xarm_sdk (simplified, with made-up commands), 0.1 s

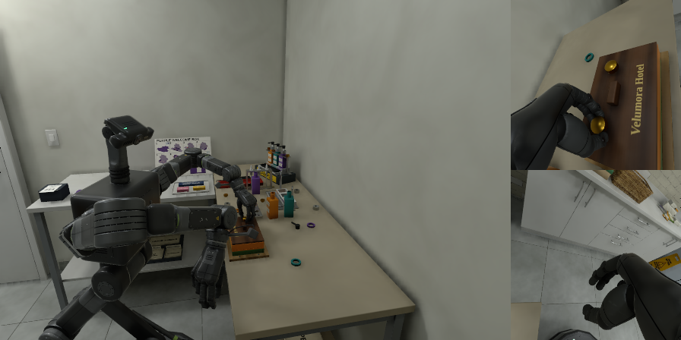R 409 -251 137, 0 0 -100, -18 -98 0, 32, tips 15 24 124, 24 70 126, 7 70 125, -10 40 66, -21 39 59. L 408 300 87, 0 0 -100, -81 58 0, 20, tips 15 -28 124, 24 -63 126, 6 -63 125, -10 -42 56, -22 -42 51. Base. Camera 602 -853 719, -12 94 -32, 99 13 0
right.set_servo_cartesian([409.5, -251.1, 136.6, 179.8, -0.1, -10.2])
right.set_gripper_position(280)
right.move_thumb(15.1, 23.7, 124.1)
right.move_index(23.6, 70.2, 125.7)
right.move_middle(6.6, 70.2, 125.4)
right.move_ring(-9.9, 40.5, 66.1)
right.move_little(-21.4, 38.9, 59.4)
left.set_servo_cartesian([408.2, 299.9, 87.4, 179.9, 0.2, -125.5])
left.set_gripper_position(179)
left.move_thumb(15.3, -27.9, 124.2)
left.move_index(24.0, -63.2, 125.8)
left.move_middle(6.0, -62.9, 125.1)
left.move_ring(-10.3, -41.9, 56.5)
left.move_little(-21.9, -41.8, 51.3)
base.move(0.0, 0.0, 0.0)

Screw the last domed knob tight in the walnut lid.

right.set_servo_cartesian([409.2, -250.9, 136.8, 179.8, -0.1, -10.2])
right.set_gripper_position(281)
right.move_thumb(15.1, 22.8, 124.8)
right.move_index(23.6, 70.1, 125.6)
right.move_middle(6.6, 69.8, 124.7)
right.move_ring(-9.9, 40.5, 66.2)
right.move_little(-20.9, 38.9, 58.9)
left.set_servo_cartesian([408.1, 299.9, 87.3, 179.8, -0.1, -147.6])
left.set_gripper_position(47)
left.move_thumb(14.9, -38.8, 121.3)
left.move_index(22.7, -55.6, 123.7)
left.move_middle(5.9, -57.7, 123.2)
left.move_ring(-10.2, -42.8, 55.5)
left.move_little(-21.5, -41.8, 51.1)
